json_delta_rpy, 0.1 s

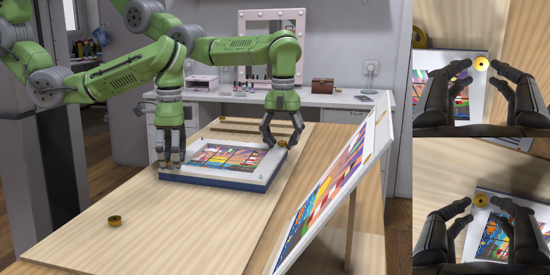R 423 -139 61, 0 0 -100, -25 97 0, 32, tips 18 -24 147, 18 24 147, -18 23 147, -18 -23 146. L 649 80 61, 0 0 -100, 100 2 0, 32, tips 18 24 147, 18 -24 147, -18 -24 147, -18 24 146. Base. Camera 851 -983 400, -35 89 -29, 93 36 -3

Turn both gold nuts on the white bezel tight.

{"right": {"position": {"x": -2.3, "y": 2.3, "z": 0.6}, "rotation": {"roll": 0.4, "pitch": 0.0, "yaw": 12.0}}, "left": {"position": {"x": 3.7, "y": 1.6, "z": 0.9}, "rotation": {"roll": 0.0, "pitch": 0.1, "yaw": 11.9}}}
